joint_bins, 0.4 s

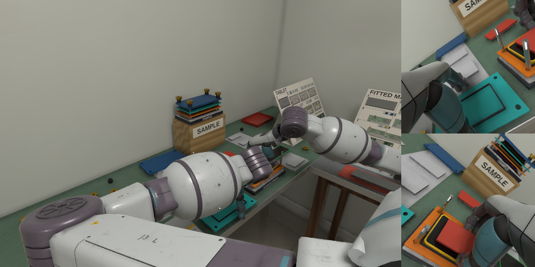R joints 42 52 -19 127 33 -87 36, 629 -320 920, 1 -10 -99, 100 1 0, 50, tips 22 22 154, 33 93 155, 9 93 154. L joints 100 25 -98 121 -145 90 -82, 590 -85 882, 0 0 -100, -100 1 0, 118, tips 22 11 153, 34 -126 155, 9 -127 155. Torso joints 467. Base. Camera 151 390 1466, 69 -58 -44, -65 -76 -3

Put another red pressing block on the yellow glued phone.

129 128 127 127 128 127 128 74 128 128 128 128 128 128 128 128 128 126 128 126 126 125 126 128 253 128 128 128 128 128 128 128 128 128 128 128 128 128
